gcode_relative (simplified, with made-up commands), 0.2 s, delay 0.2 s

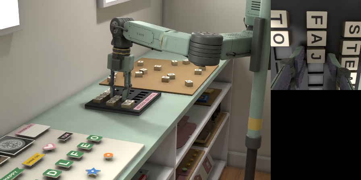R 489 438 37, 0 7 -100, 81 58 4, 39. Base. Camera -855 1239 547, 80 -52 -30, -54 -84 0

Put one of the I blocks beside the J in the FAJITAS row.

G91 G1 X7.1 Y-8.0 Z14.6 A-0.1 B0.0 C2.0 S35.4
